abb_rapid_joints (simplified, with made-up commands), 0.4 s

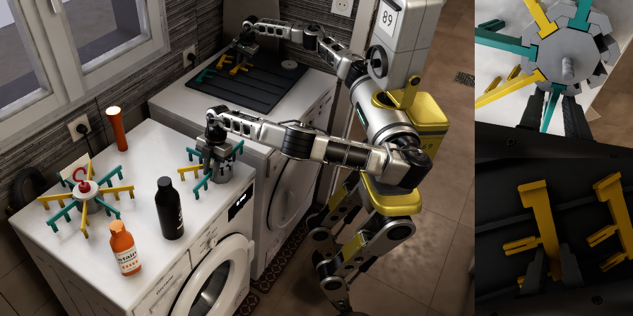R joints 96 72 -105 41 -83 73 -87, 432 -692 968, 18 -12 -98, 81 -55 22, 17. L joints 103 -7 -120 47 106 -80 103, 577 18 980, 16 20 -97, -80 60 0, 24. Torso joints 429. Base. Camera 544 935 1915, -4 -72 -69, -100 6 0
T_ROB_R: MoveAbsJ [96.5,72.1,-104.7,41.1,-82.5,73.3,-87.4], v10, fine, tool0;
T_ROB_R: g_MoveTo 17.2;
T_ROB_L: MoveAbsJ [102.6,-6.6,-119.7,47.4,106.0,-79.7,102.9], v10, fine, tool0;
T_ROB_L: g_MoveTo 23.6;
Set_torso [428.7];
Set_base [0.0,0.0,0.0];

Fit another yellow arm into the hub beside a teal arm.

T_ROB_R: MoveAbsJ [104.4,75.5,-103.2,48.7,-88.2,79.2,-87.1], v150, fine, tool0;
T_ROB_R: g_MoveTo 0.2;
T_ROB_L: MoveAbsJ [108.1,-5.7,-119.2,50.4,108.9,-81.3,102.6], v150, fine, tool0;
Set_base [0.0,-0.1,0.0];
